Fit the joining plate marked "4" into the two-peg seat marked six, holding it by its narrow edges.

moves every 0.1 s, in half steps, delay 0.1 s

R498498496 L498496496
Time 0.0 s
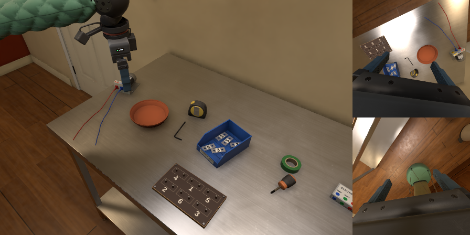C542 R474619259500600500529500404110e512582141 L464604398500600500471500596110e340576405

L506500495500504500500
L520508492500510500492
L545520488500520500500
L572534485500532500486
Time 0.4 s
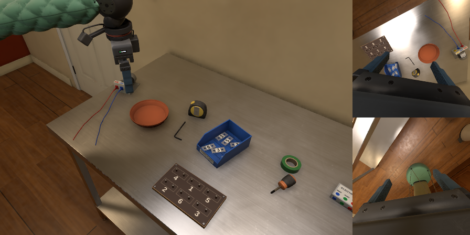C542 R473619259500600500529500404110e512582140 L468606397500600500478500598102e344574405

L590542480500540500500e591464486
L598548479501542498494e600466483
L599546477501542498500e607474480
R497496498 L595546479501542498494e608484479
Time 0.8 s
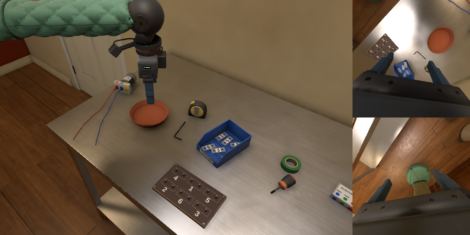C542 R474619259500600500529500404110e512582141 L488616394500600500506500600090e361568402

L598548479501544498500e613490475
L598546479501544498493e613496472
L598546479501544498500e615504469
L598546479500544497494e615508466
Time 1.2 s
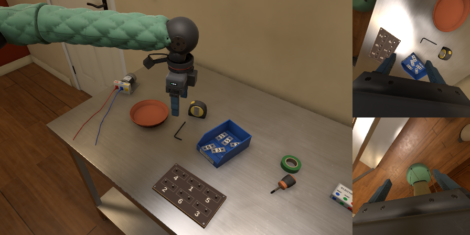C542 R474619259500600500529500404110e512582141 L509626390499600500537500593077e382566398

L597548481500542497500
L597550481501542498495
L594556478501540498500
L590558480501538498495e611534454
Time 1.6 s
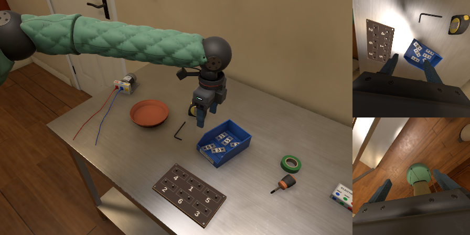C542 R474619259500600500529500404110e512582141 L531640386499600500565501576061e402570391

L583562483501536498500
L579566482501532498500
L558562487501522498500
L535548493501512498500
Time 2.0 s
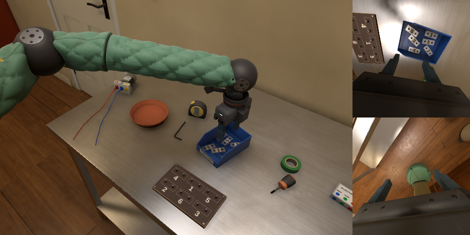C542 R474619259500600500529500404110e512582141 L545652384499600500578501562061e419577384

L512524496e536524481
hold
hold
hold
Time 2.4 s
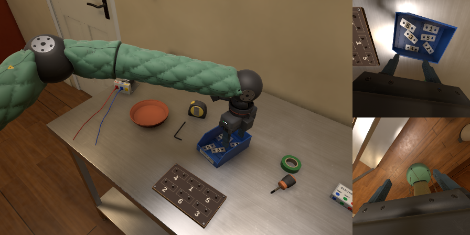C542 R473619259500600500529500404110e512582141 L547656383500600500579500561061e420578383

hold
hold
hold
L497494498
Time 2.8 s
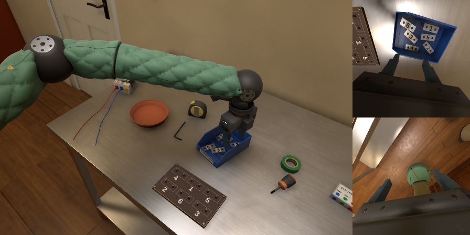C542 R474619259500600500528500404110e512582141 L547656383500600500579500561061e421579383

hold
hold
hold
L494520505500502500496
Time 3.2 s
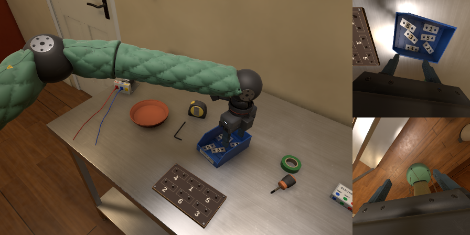C542 R474619259500600500529500404110e512582141 L547656383500600500579500561061e420578383

L491546513
L492570511500502500500e523544495
L498574503e527542490
L498562499
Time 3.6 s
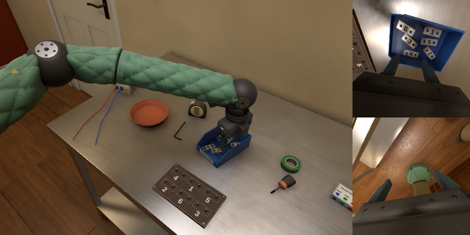C542 R474619259500600500529500404110e512582141 L546668386500600500580500560057e421584384

L498544496
L498528496
L497518498
hold
